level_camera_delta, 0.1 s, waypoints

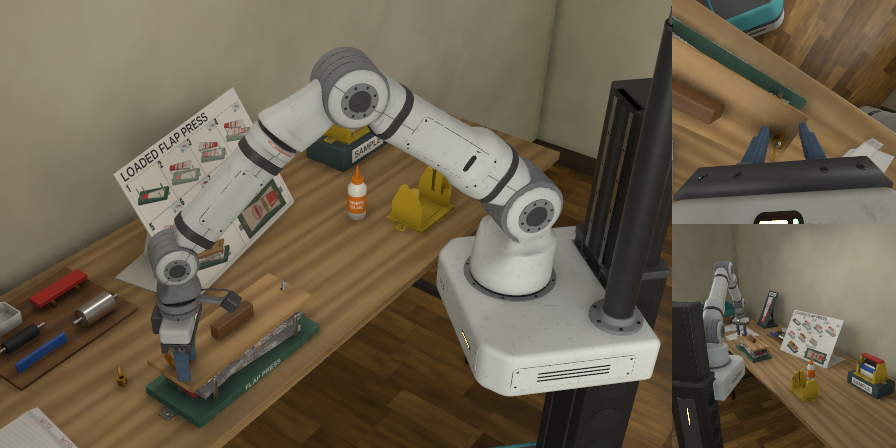R -247 1038 1097, 0 100 1, -4 1 -100, 42. Base. Camera 1943, 0 57 82, 100 0 0

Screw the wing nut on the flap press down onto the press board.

R481500511500502500458 B500500500
